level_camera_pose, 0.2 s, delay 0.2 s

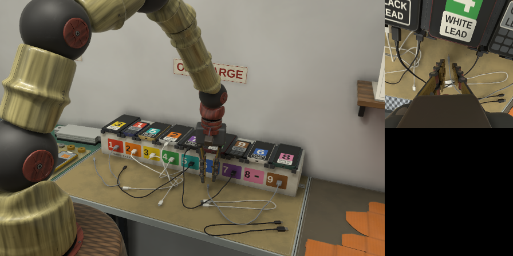R 71 625 1050, 0 100 3, 100 0 -9, 20. Base. Camera 682, 1 40 92, 100 -3 0
R518656513500600503600500491020 B500500500

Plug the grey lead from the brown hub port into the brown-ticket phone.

R518666512500600500600500495020
